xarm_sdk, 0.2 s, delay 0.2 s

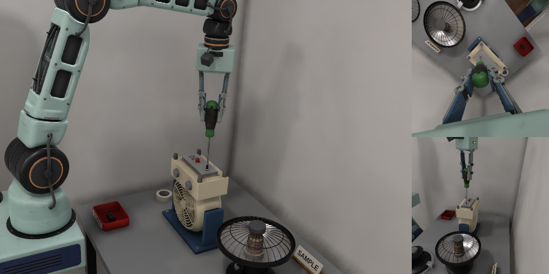R 493 60 399, 0 -1 -100, -87 50 0, 31. Base. Camera -111 -945 841, 47 79 -40, 87 -48 7
arm.set_servo_cartesian([492.8, 59.7, 398.5, -179.8, -0.4, -119.9])
arm.set_gripper_position(190)
base.move(0.0, 0.0, 0.0)

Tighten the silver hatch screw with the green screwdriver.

arm.set_servo_cartesian([494.1, 60.0, 406.1, -180.1, -0.5, -136.7])
arm.set_gripper_position(134)
base.move(-0.1, 0.0, 0.0)
